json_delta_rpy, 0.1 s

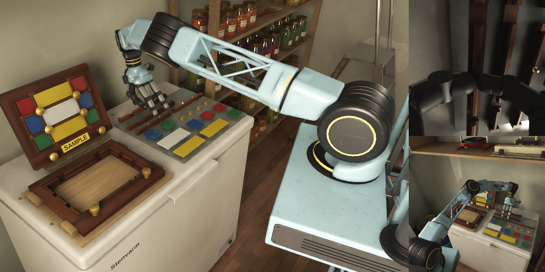R 813 -382 894, -21 6 -98, -94 25 21, 1, tips 0 -14 158, 30 104 173, 0 10 160, -30 96 176. Base. Camera 141 690 1649, 28 -76 -58, -93 -37 4

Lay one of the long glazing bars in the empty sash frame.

{"arm": {"position": {"x": -4.6, "y": 7.5, "z": 8.1}, "rotation": {"roll": 0.0, "pitch": -0.2, "yaw": 1.5}}}
